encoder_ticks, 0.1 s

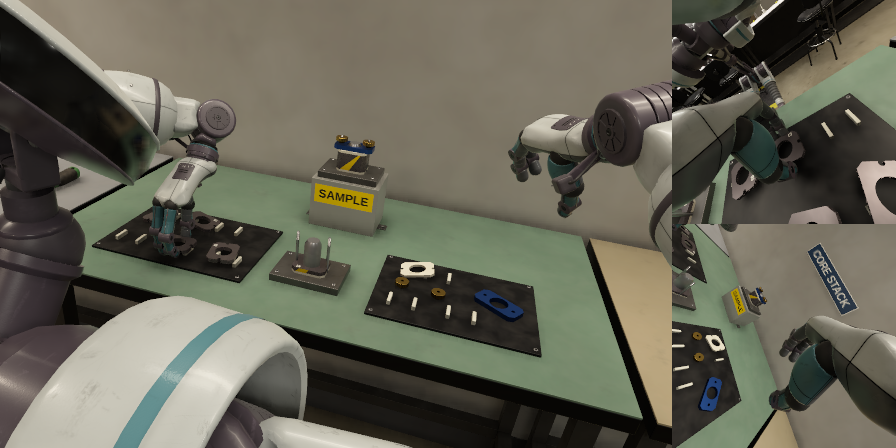R joints -14 96 74 116 87 -49 -14, 717 -421 1143, 55 -14 -82, 66 68 32, 68, tips 21 14 153, 34 102 155, 9 102 155. L joints 140 42 -110 89 131 -105 -129, 679 238 890, -3 0 -100, 99 10 -3, 51, tips 22 -22 153, 30 -94 155, 6 -94 155. Torso joints 288. Base. Camera -98 -341 1412, 86 27 -44, 34 -94 9
1891,3140,2887,3368,3043,1488,1894,68,21,14,153,34,102,155,9,102,155,3645,2529,796,3065,3535,852,586,51,22,-22,153,30,-94,155,6,-94,155,288,0,0,2048

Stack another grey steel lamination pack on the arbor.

1891,3140,2887,3368,3043,1488,1894,69,21,14,153,34,102,155,9,102,155,3646,2529,797,3065,3536,851,586,36,22,-34,151,30,-86,154,6,-89,154,288,0,0,2048
